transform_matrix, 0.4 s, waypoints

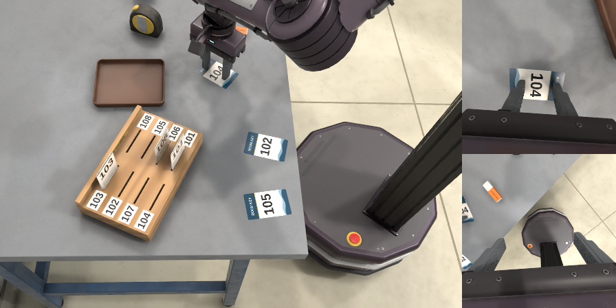R 373 56 210, 0 0 -100, 0 -100 0, 110. L 410 316 13, 0 0 -100, 100 9 0, 44. Camera 3 845 798, 27 -42 -87, -78 -63 6
right matrix: 1.000 -0.001 -0.003 0.373 -0.001 -1.000 -0.001 0.056 -0.003 0.001 -1.000 0.210; gripper: 0.110
left matrix: -0.089 0.996 0.003 0.410 0.996 0.089 0.002 0.316 0.002 0.003 -1.000 0.013; gripper: 0.044

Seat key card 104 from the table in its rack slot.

right matrix: 1.000 -0.001 -0.001 0.371 -0.001 -1.000 -0.001 0.055 -0.001 0.001 -1.000 0.210
left matrix: -0.130 0.991 0.003 0.346 0.991 0.130 0.002 0.285 0.001 0.003 -1.000 0.006
